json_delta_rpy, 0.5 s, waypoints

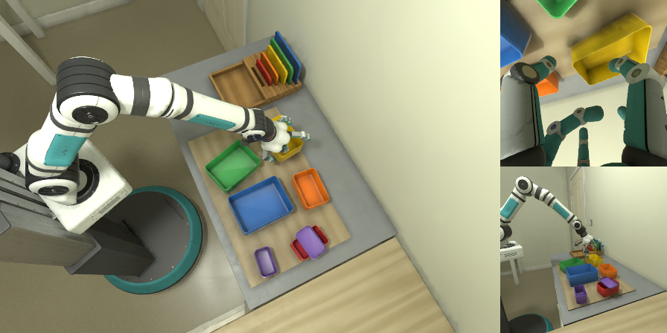R 638 -336 158, 46 -22 -86, 88 -2 47, 135, tips 0 -76 147, 68 -22 147, 42 58 147, -46 63 147, 17 6 113. Base. Camera 227 -546 1104, 26 23 -94, 71 -71 2

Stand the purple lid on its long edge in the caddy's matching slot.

{"arm": {"position": {"x": -73.2, "y": -117.0, "z": 1.8}, "rotation": {"roll": 25.0, "pitch": -7.8, "yaw": -34.6}, "thumb": {"thumb_x": 0.0, "thumb_y": 0.2, "thumb_z": 0.0}, "index": {"index_x": -0.6, "index_y": 0.2, "index_z": 0.6}, "middle": {"middle_x": -0.2, "middle_y": -0.2, "middle_z": 0.0}, "ring": {"ring_x": -0.3, "ring_y": 0.6, "ring_z": 0.1}, "little": {"little_x": 0.2, "little_y": 0.1, "little_z": 0.5}}, "base": {"forward": 0.1, "left": -0.1, "turn_left": 0.0}}
